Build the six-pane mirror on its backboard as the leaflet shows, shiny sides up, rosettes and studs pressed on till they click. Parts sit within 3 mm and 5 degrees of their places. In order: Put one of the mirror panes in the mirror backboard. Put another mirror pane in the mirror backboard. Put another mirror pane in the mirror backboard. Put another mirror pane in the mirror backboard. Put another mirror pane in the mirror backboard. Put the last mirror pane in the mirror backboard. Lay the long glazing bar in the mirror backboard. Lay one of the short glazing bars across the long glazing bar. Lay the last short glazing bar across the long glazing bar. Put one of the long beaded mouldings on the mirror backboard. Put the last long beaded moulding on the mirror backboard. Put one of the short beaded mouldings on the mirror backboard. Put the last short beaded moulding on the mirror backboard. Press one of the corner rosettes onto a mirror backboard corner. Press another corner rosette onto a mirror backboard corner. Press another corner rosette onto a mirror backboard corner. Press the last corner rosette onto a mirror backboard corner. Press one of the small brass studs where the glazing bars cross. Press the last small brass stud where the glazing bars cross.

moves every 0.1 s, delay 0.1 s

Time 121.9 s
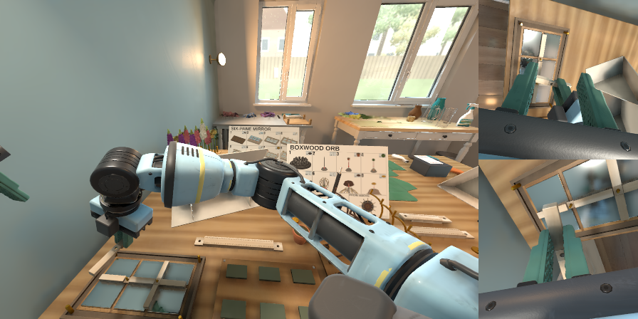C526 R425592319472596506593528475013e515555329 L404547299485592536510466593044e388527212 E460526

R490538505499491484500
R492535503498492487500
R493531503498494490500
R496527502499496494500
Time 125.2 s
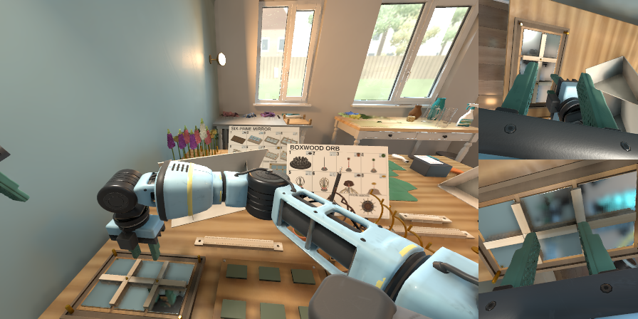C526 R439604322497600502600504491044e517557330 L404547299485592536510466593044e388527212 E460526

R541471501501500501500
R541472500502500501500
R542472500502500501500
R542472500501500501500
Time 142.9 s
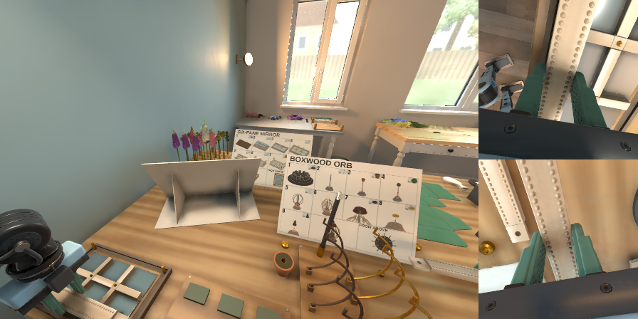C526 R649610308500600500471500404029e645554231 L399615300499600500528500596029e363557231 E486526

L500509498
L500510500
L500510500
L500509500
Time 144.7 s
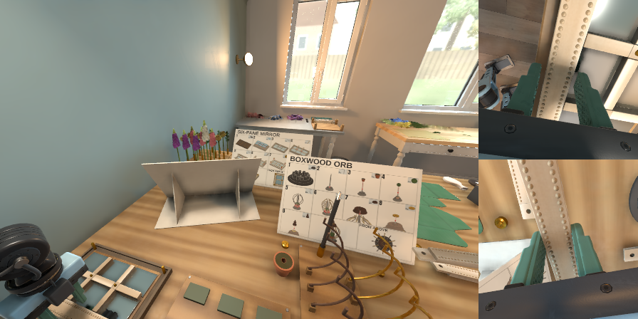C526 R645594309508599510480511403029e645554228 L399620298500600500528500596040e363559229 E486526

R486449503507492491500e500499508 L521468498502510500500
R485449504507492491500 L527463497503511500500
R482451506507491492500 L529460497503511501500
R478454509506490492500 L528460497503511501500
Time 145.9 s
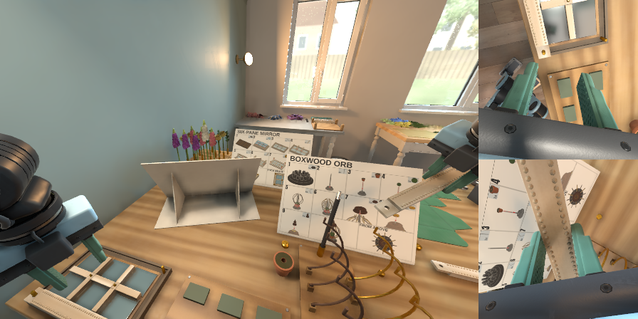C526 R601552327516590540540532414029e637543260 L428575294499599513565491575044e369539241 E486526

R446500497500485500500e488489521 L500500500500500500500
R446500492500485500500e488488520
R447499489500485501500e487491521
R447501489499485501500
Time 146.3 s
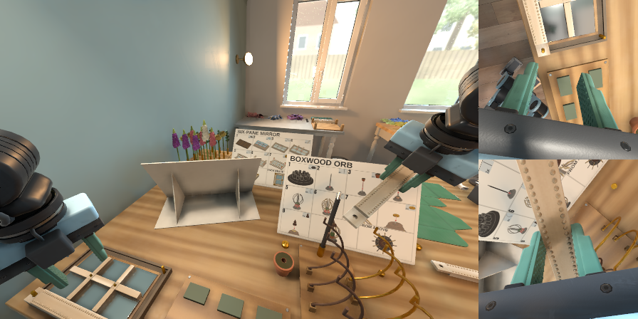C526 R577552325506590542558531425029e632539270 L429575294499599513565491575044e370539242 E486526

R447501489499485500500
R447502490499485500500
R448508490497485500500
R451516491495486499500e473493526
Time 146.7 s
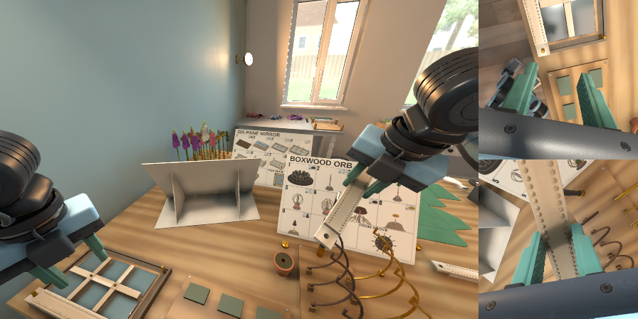C526 R556552321498591542572530438029e624536280 L429575294499599513565491575044e370539242 E486526

R455525493491487497500
R461530496489488497500
R467533498487489497500
R473532498487491497500
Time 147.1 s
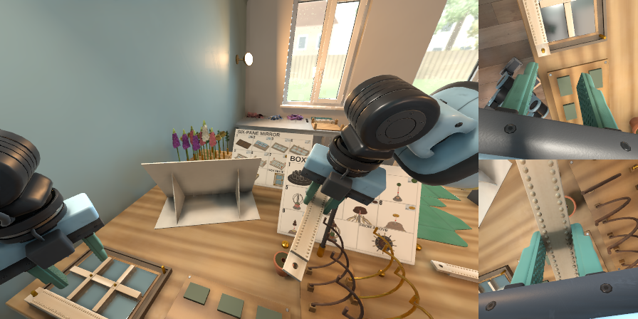C526 R534564318494596527586519452029e609537294 L429575294499599513565491575044e370539242 E486526

R479526498490493498500
R486517499494495499500
R493508500497498499500
hold
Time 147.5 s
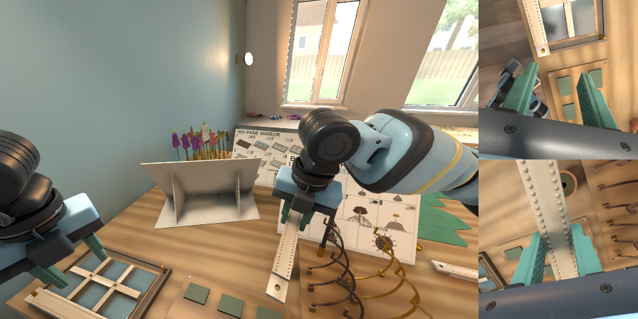C526 R526574318495599513590510458029e602540299 L429575294499599513565491575044e370539242 E486526

R501500500500500500500
R501499500
B499500500
B491504500
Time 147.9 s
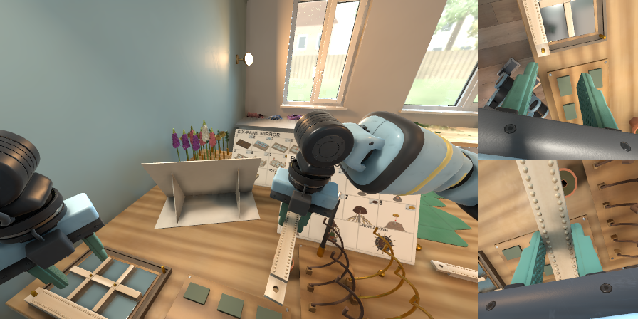C526 R526575318495599512590510458029e602540299 L429575294499599513565491575044e370539242 E486526

B479511500
B470517500
B470517500
B479512500
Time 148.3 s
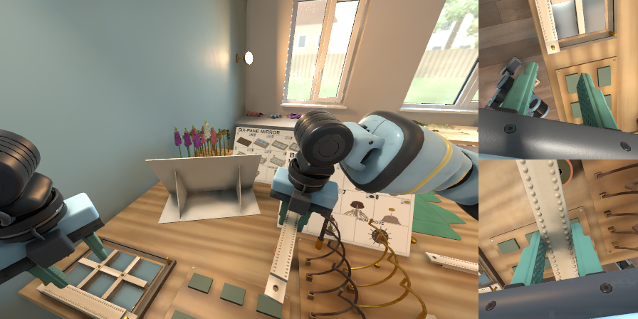C526 R526574318495599512590510458029e601540298 L429575294499599513565491575044e369539240 E486526

R501502503 B494506503
B506507514
B514514532
B518523548
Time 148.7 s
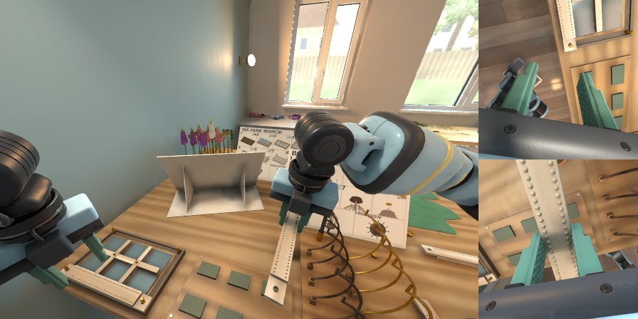C526 R526575318495599513590510458029e601540299 L428574294498599513565491575044e369539242 E486526

B521528558
B521529558
B519526553
B514520541
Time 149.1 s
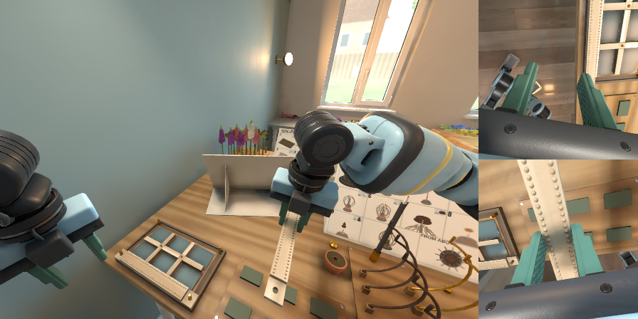C526 R526574318496599512590509458029e602540299 L429575294499599513565491575044e370539241 E486526

B508511524
B504501507
B508491499
B516483498
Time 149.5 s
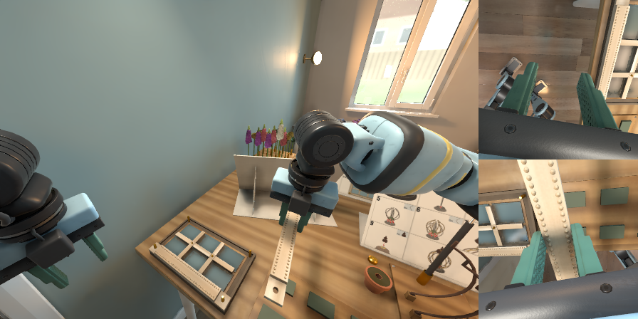C526 R526574318496599513590509458029e603540300 L429575294499599513565490575044e371539243 E486526

B522478500
B523478501
B518483501
B508493500
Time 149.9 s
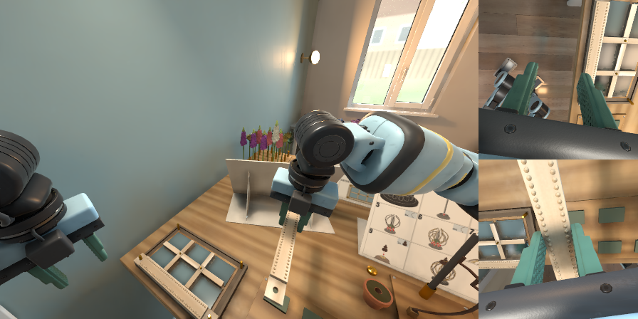C526 R526575318495599512590509458029e602540298 L429575294499599513565491575044e369539241 E486526

hold
hold
hold
hold
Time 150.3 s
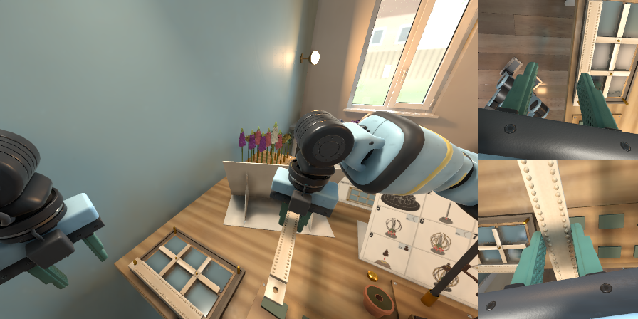C526 R526574318495599513590510458029e602540299 L429575294499599513565491575044e370539242 E486526

hold
hold
hold
hold
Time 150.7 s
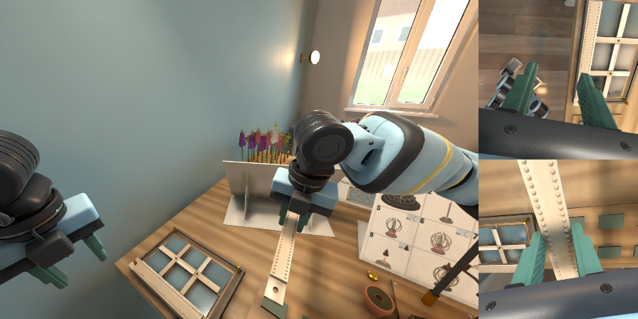C526 R526574318495599512590510458029e602540299 L429575294499599513565491575044e370539242 E486526

hold
R493504502500495499500
R485508504500490499500
R479511506499486498500
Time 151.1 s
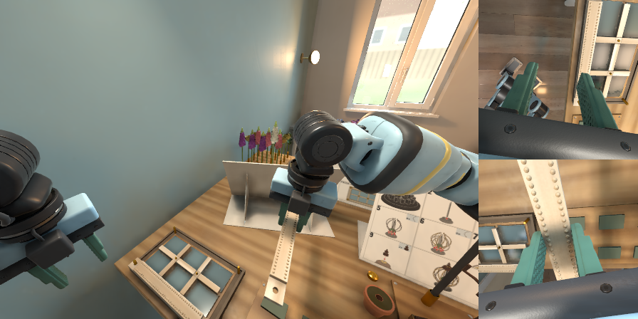C526 R524576318495599512593509463029e599541301 L428575294499599513565491575044e369539242 E486526

R475513507499483497500
R473514507500482498500
R473514507500482498500
R473514507499482498500
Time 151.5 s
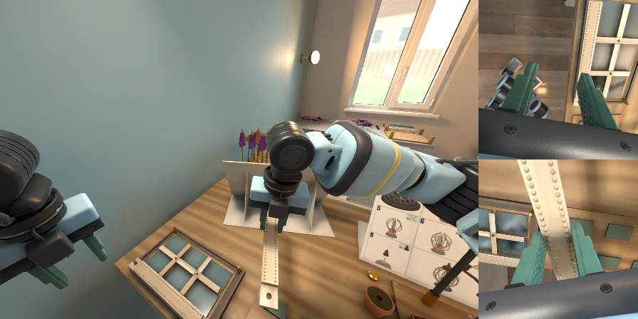C526 R513582321496599510599505488029e588543306 L429575294499599513565491575044e370539242 E486526

R473514507499482498500
R474514507499482498500
R474514508500482499500e476503505
R473514507500482499500
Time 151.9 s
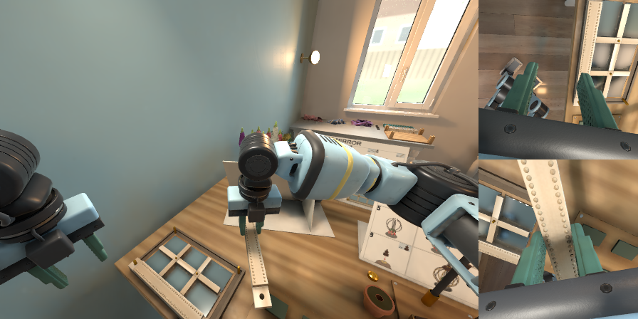C526 R502587324497600507599502512029e579546308 L429575294499599513565491575044e370539242 E486526

R473514507499482499500
R473514507499482498500
R473513508499482499500
R473514507499482499500
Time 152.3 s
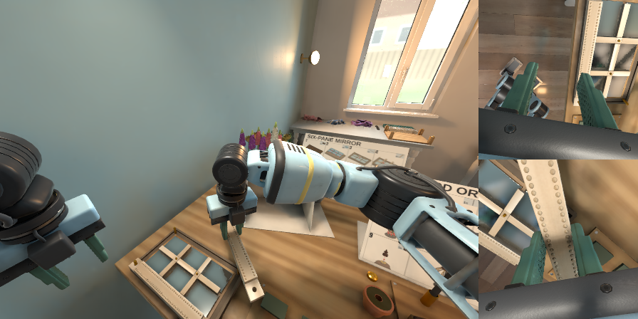C526 R490594328498600505592500540029e567548310 L429575294499599513565491575044e369540242 E486526

R473514507499482499500
R473514507500482499500
R473514508500482499500
R473514507499481499500
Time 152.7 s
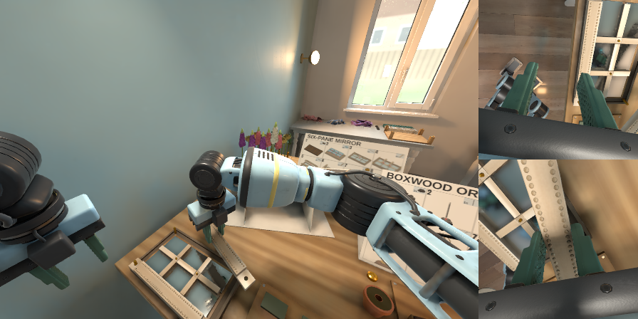C526 R477601332499600503575499566029e550552309 L429575294499599513565491575044e370540242 E486526

R474514507499482500500
R477515506499485500500
R482517505500488500500
R490519503500493500500
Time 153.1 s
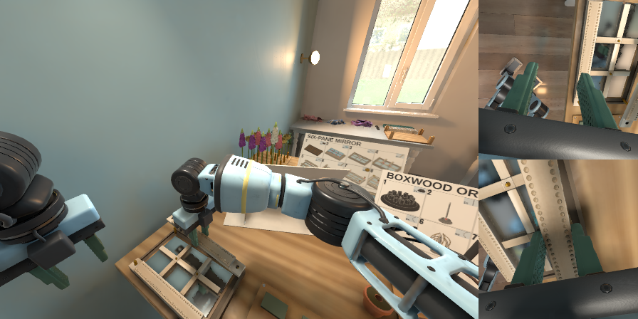C526 R466608335499600500556500583029e538556307 L428575294499599513565491575044e370540242 E486526

R497518501
R499510500
R500504500
R500500500
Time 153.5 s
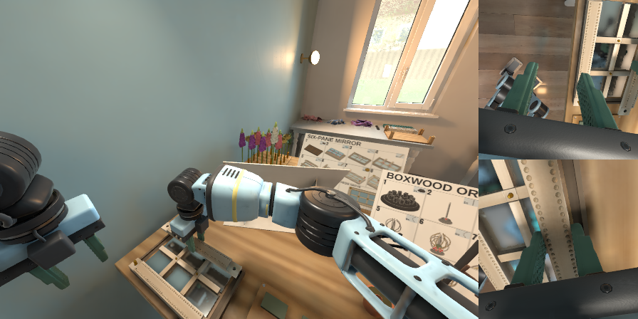C526 R464614335499600500553500585029e536558306 L428575294499599513565491575044e369539242 E486526

Re501496501
hold
hold
hold
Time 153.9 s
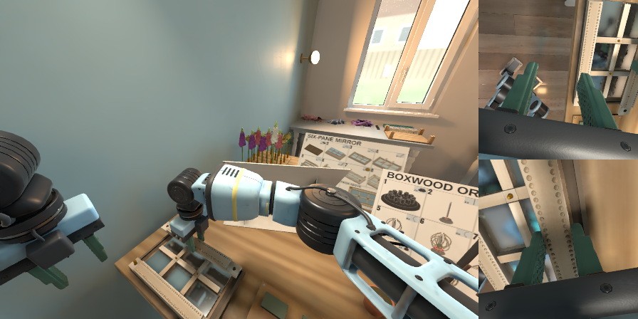C526 R464614335499600501553500585029e537557306 L428575294499599513565491575044e370539242 E486526

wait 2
R499500500
hold
R499500500500499500500
hold
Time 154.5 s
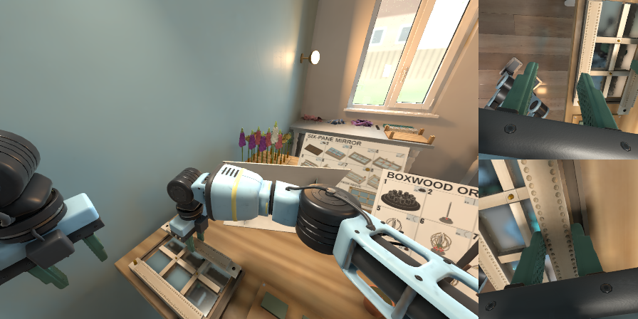C526 R464614335499600500553500585029e536557306 L429575294499599513565491575044e370539242 E486526

hold
R504502506
R507504512
R508505513
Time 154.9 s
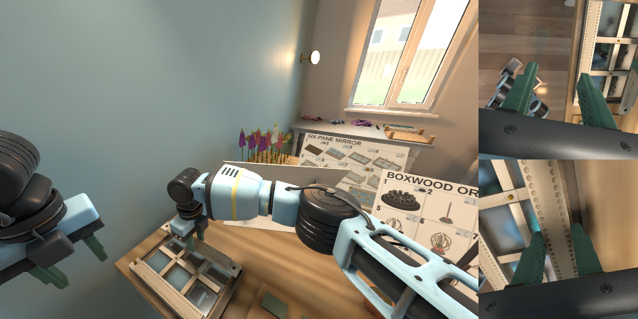C526 R465614337499600501552500585029e537557306 L429575294499599513565491575044e370539242 E486526

R506504510
R503506505501501500500
R501508502
R501509500500500500500
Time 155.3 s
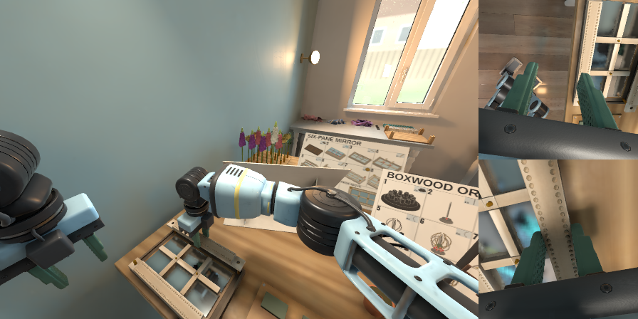C526 R467616340499600501553500585029e537558306 L429575294499599513565491575044e370539242 E486526

R500508500
R500508500
R500508500
R500508500
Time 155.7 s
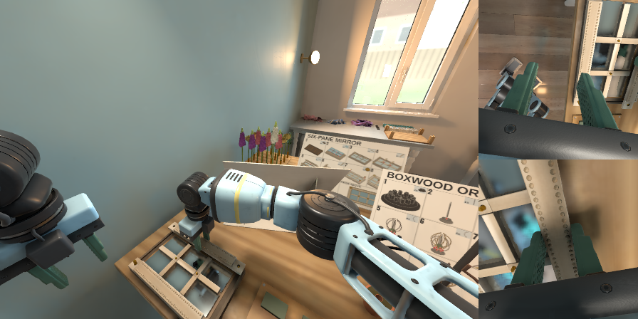C526 R467620340499600501553500585029e537560306 L429575294499599513565491575044e370539242 E486526

R500508500
R500508501
R500507501
R500504501
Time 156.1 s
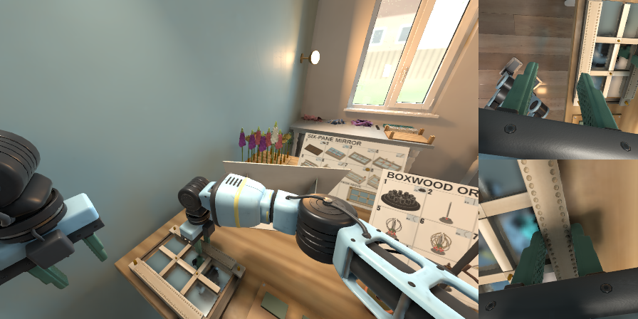C526 R468624340499600501553500585029e537562306 L429575294499599513565491575044e370539242 E486526

hold
hold
R500503501500500500510
R500503501500500500509
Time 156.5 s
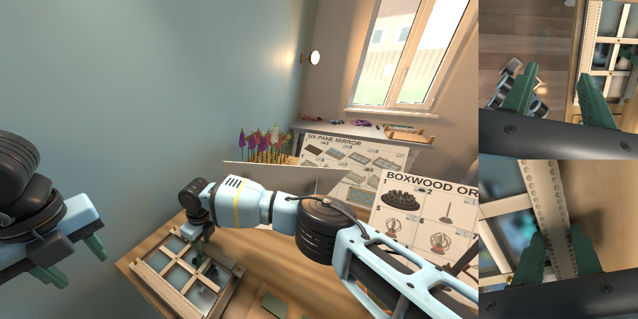C526 R468625341499600501553500585037e536563305 L429575294499599513565491575044e369539242 E486526

hold
hold
R500494499
R501484499
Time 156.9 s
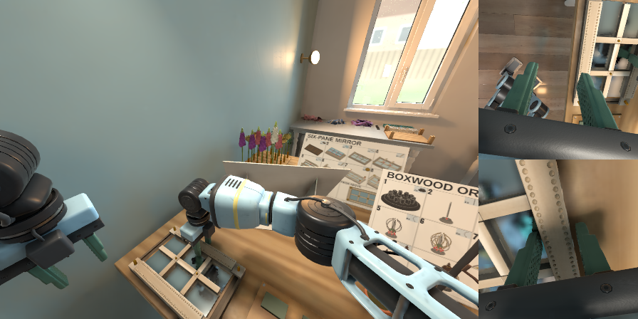C526 R468625341499600501553500585038e536563305 L429575294499599513565491575044e370539242 E486526

R506476498501500501503
R514474496502500501500e524485508
R523473493503500501503e535484509
R530471490504500501500e543483508
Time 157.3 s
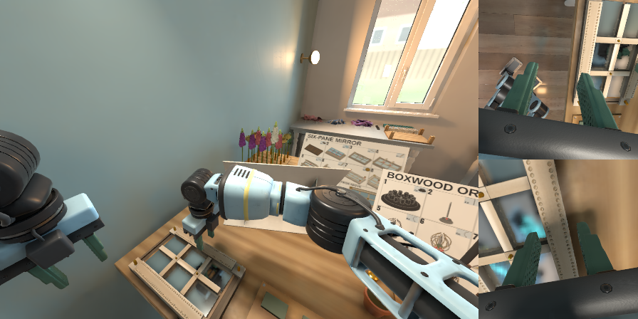C526 R472615339498600503553498585044e542558308 L429575294499599513565491575044e370539242 E486526

R534468488505500502500
R534464488505500502500
R532463489504500501500
R532463489504500501500
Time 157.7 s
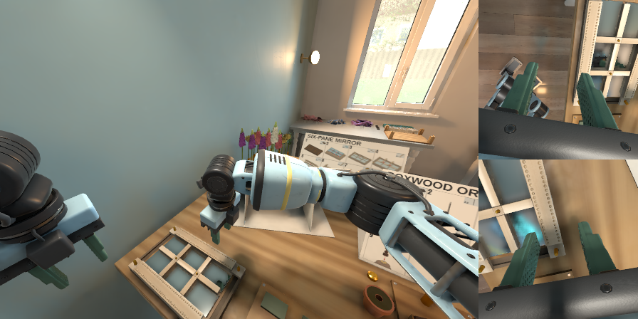C526 R486600334495599511553493585044e562551310 L428575294499599513565491575044e369539242 E486526

R532462489504500502500
R532462489504500502500e536479493
R532463489504500501500
R532462489505500501500
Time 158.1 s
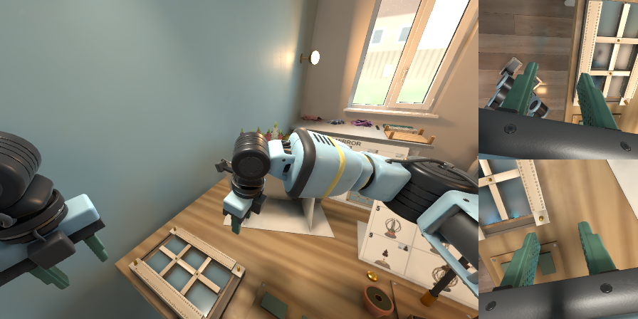C526 R500584329492598518553489584044e578544309 L428576294499599513565491575044e369540242 E486526

R531463489504500501500
R532462489504500502500
R531464489504500502500
R530466490504500501500
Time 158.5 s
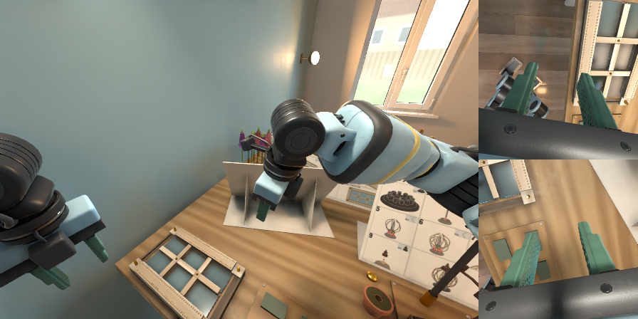C526 R514567324489596525553484583044e592537303 L428576294499599513565491575044e369540242 E486526

R525471492504500500500
R517479494503500500500
R510488497
R504495499500500500500
